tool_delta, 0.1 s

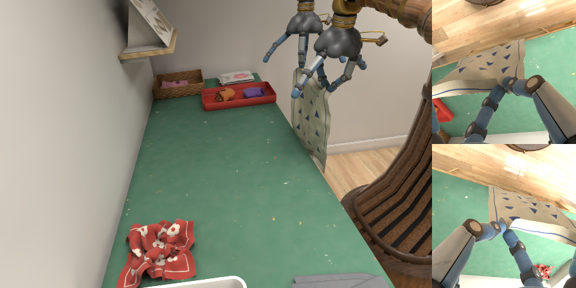R 294 349 1091, -5 99 -13, -36 -14 -92, 0, tips 0 -9 178, 140 0 161, 0 11 178, -141 0 161. L 313 349 848, -7 99 12, 51 14 -85, 0, tips 0 10 179, 153 0 151, 2 -9 175, -140 0 160. Base. Camera 644, -5 52 85, 99 10 0

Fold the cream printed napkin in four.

R488506502500500500499t500504498i500500499m500488493r500500500 L489495501500500500500t500495498i500500500m499509495r501500500 B500500500
